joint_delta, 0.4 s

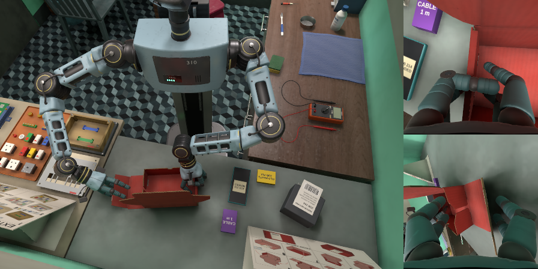R joints 49 71 -71 91 -48 50 -84, 485 -253 859, 22 75 -63, -18 -60 -78, 87, tips 19 -51 131, 19 52 131, -19 51 131, -19 -51 131. L joints 76 19 -101 104 -131 91 8, 452 48 836, 39 21 -90, 16 -97 -16, 0, tips 18 30 131, 19 22 81, -19 -7 127, -19 13 128. Torso joints 687. Base. Camera 748 104 1834, -47 -4 -88, -3 100 -3

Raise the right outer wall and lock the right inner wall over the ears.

R504486484529485462526501t500500500i500500500m500501501r500500500 L496496496490498496498501t500500500i500502506m500515491r500487495 T499 B500500500
